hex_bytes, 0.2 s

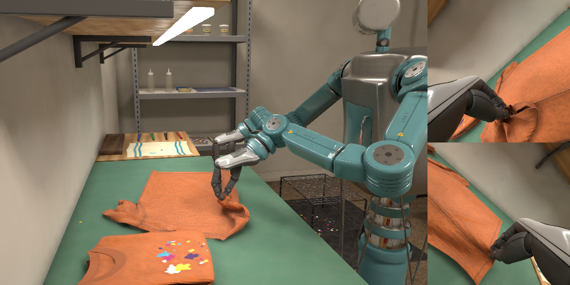R 20 374 1197, -25 97 0, -97 -25 -2, 0, tips 15 40 125, 22 51 126, 4 45 123. L 22 352 857, -23 97 -7, 93 24 27, 0, tips 16 -37 126, 21 -50 126, 8 -48 126. Base. Camera 414, 0 24 97, 100 0 0

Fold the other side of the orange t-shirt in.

7F983F8217EC800800FFF80080080080080080080080080081D7A484E8007E1769FFF800800800800800800800800800800800800
